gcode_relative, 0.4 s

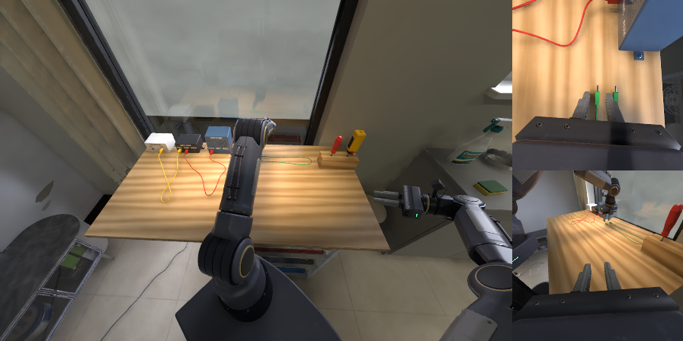R 610 2 150, -32 88 -34, 94 34 -1, 24. L 479 602 40, -28 34 -90, 77 64 0, 29. Base. Camera 29 59 703, 46 49 -75, 73 -69 0

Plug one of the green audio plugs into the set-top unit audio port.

T2 G91 G1 X0.3 Y0.3 Z-18.2 A-0.1 B0.1 C0.7 S28.7
